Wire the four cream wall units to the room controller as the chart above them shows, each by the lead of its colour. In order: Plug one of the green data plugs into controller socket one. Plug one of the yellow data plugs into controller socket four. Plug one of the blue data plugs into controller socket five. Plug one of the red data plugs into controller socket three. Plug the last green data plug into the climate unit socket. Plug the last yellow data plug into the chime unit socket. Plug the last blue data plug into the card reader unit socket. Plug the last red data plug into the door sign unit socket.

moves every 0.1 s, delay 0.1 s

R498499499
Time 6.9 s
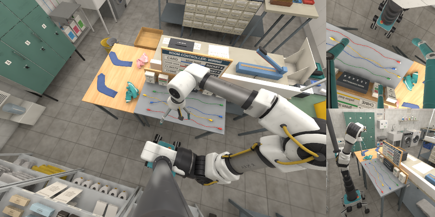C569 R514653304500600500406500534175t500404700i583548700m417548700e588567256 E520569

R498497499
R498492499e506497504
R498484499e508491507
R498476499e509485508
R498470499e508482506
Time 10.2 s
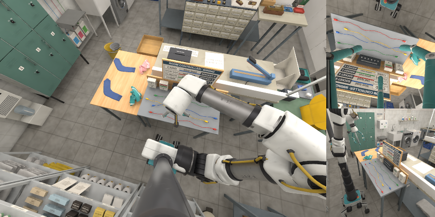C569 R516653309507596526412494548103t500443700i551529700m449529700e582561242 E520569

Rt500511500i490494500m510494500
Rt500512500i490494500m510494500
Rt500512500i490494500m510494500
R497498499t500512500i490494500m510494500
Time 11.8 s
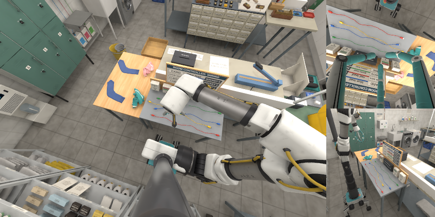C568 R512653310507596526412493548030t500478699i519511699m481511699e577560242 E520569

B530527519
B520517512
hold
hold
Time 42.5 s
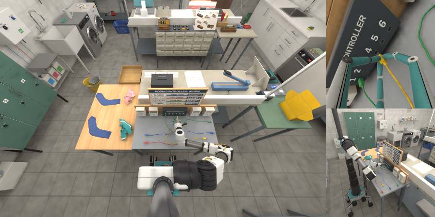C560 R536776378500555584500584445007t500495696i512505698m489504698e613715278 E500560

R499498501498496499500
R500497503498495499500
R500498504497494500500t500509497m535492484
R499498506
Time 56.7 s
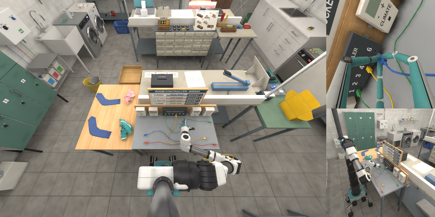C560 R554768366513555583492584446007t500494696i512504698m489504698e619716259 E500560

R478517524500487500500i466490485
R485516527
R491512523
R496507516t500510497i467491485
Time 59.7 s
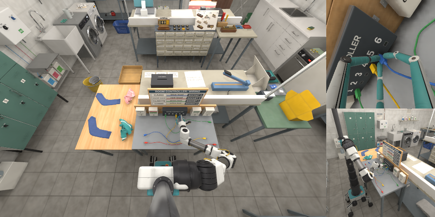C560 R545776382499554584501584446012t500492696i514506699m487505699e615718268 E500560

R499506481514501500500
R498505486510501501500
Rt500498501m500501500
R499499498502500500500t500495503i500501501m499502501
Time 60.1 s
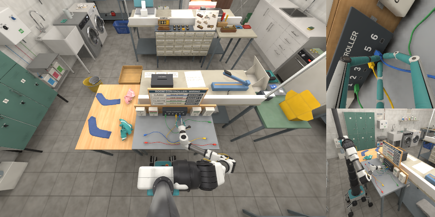C560 R545777377500542591499591458012t500492696i514506698m487506698e613721260 E500560

Rt500495503m501501501
Rt500500502i497500501m503499501
R499499499t500503501m504498500
Ri496498500m504498500
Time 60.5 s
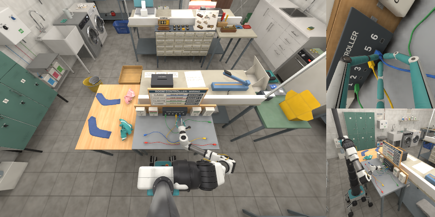C560 R545777377500541591500591459011t500489699i512507699m489506700e613722260 E500560

Rt500501500i498499500
Rt500507498i492495497m509495497
R499499500t500501500i499499500m501500500
R499498503t500499501i499500501
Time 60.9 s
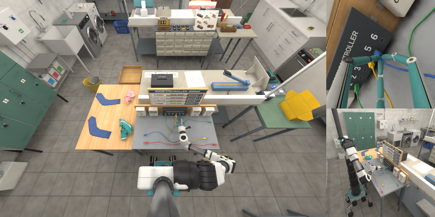C560 R545777377500541591500591459004t500493699i509505699m493504699e613722260 E500560

R499497507t500500501i499500500m501500500
R499496511t500505498i493496497m507496497
R500496514t500506498i490493496m511493496
R500496515i489493496
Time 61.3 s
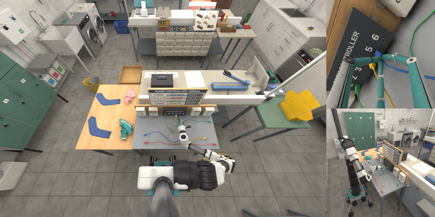C560 R545777379500541591500591459000t500499697i509506699m493504699e613722261 E500560

R500496515t500500501i490494497m509494497
R500494514
R500493514t500496501i492494497m508494497
R500494514t500494502i494494498m506494498
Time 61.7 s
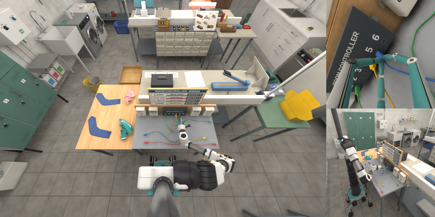C560 R545777381500542591500591458004t500503696i509508700m493507699e612722263 E500560

Rt500493503i495495498m505494498
R500497511t500497502i492494498m508494498
Rt500498501i490493496m510493496
hold
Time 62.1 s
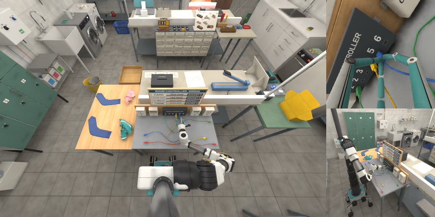C560 R545776382500542591500591458003t500501696i510507699m492506699e612722264 E500560

R500498510
R500500506i490493497
R500501502
R500502499t500493502i495496498m505496498
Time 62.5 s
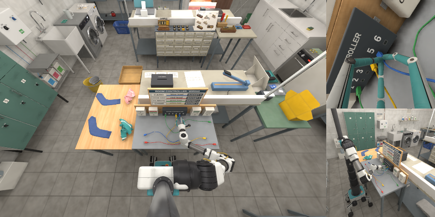C560 R545776381500541591500591459001t500500696i510506699m492505699e612722263 E500560

R500501496t500485503i503502499m496502499
R500499494t500480503i509506500m490507500
R500496492t500481503i510508501m489507501
R499491491i506504501
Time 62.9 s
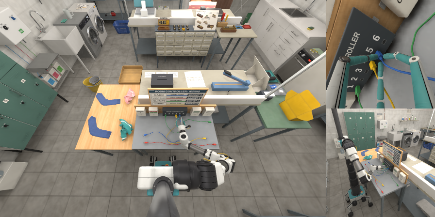C560 R545776379500541591500591459022t500482699i515508699m486508699e613722261 E500560

R499485487500501500500t500498501
R502476479500505500500
R506471472499510501500t500501500
R514477465499516501500
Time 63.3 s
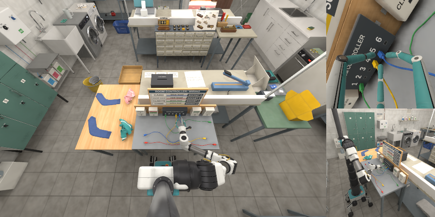C560 R546771373503541591498591459031t500478700i519511699m481511699e615720259 E500560

R523486463499520501500
R530494463499522501500e497505481
R534497465498523501500
R536498467498523502500
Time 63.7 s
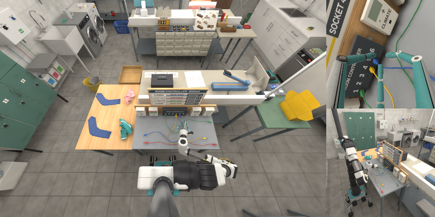C560 R556766361523543587487590459031t500479700i519511699m481511699e614722252 E500560

R537499468498523502500
R537499469498523501500
R538498470498523501500
R538498470498523501500
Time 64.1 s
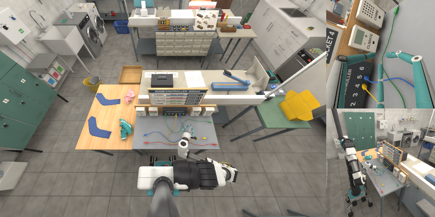C560 R571766349545546577473589462031t500479700i519511699m481511699e613723246 E500560

R538499470498523501500
R538499470498524501500
R539499471498524501500
R539499472498523501500
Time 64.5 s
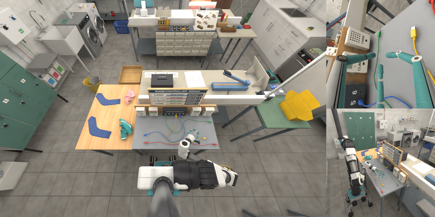C560 R588766336565549558460587470031t500479700i519511699m481511699e612724240 E500560

R539500472498523501500e492505478
R539500472498523501500e480512468
R540501472498523501500e468519461
R540502471498523501500e461521461
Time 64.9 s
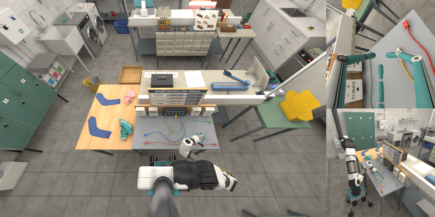C560 R602767326576552539452585479031t500479700i519511699m481511699e608726234 E500560

R541504472498523501500e456522465
R540508473498523501500e454521474
R538514475498522500500e454520482
R532524480499517500500e461516488
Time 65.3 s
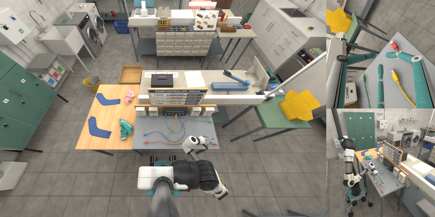C560 R617769315582555515446584491031t500479700i519511699m481511699e593734222 E500560

R525530486499511500500e476509492
R517528492
R510520497
R505511499
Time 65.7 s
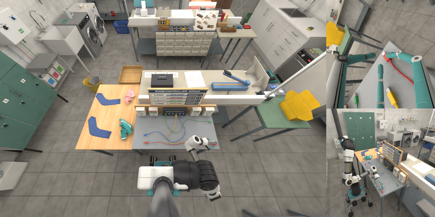C560 R626779309583555504445584497031t500479700i519511699m481511699e583738219 E500560

hold
hold
hold
R501503500500503500500
R503507500500505500500
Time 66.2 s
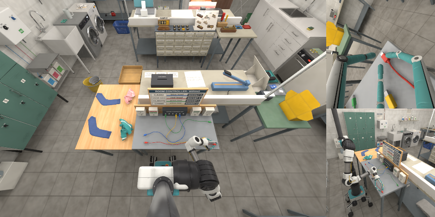C560 R627781309584555504445584497031t500479700i519511699m481511699e583738218 E500560

R505512500500506500500
R506513501500504500500
R505512500
R503509499501501500500
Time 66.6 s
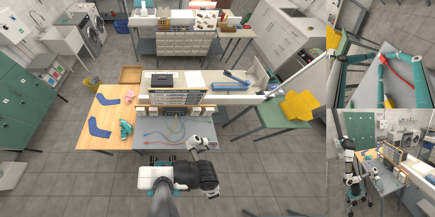C560 R629785309584555499445584500031t500479700i519511699m481511699e582739221 E500560

Rm500501500
hold
Ri500505501m500504501
Rt500503500i498503501m502503501
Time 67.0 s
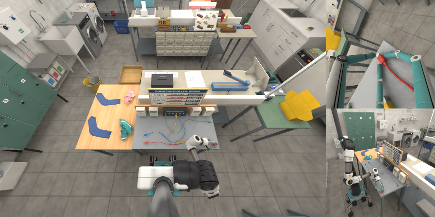C560 R631787309584555498445584502028t500479700i518507699m481507699e582740222 E500560

Rt500509500i493500501m507499501
Rt500512500i490498501m511497501
Rt500503499i495501499m505500499
Rt500509496i487495495m514495495
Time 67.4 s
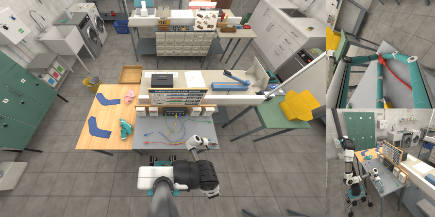C560 R631787309584555498445584502013t500489700i513504700m487504700e582740222 E500560

Rt500517493i476489489m524489489
Rt500521491i469486486m531486485
hold
Rt500517493i470487486
R498500500m531487485
hold
Ri469487485
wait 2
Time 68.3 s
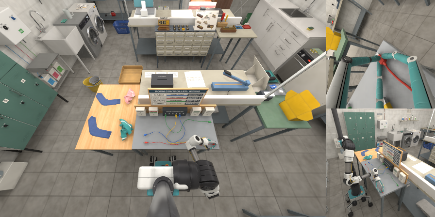C560 R630787309584555498445584502007t500493697i511503698m488503698e582739222 E500560

R497495500
R495488501
R490475502500499500500
R485464504500497499500e493503500
R478459508500491499500t500515494i468488485m532488485e489502493
